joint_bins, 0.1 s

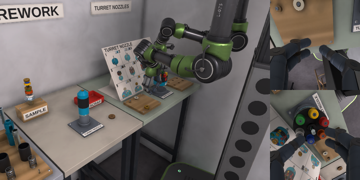R joints -22 -13 115 -25 -87 -122, 376 -129 158, -15 11 -98, -77 61 18, 36, tips 0 -27 146, 12 26 147, -12 26 147. L joints -22 -8 99 40 -94 86, 349 35 93, 0 0 -100, -48 -88 0, 15, tips 0 16 145, 12 -16 146, -12 -16 147. Torso joints 787. Base. Camera -11 961 602, 39 -80 -46, -88 -47 6

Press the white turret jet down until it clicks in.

128 128 126 128 130 128 74 128 128 128 128 128 128 128 128 128 128 128 128 128 128 128 31 128 128 128 128 128 128 128 128 128 128 128 128 128
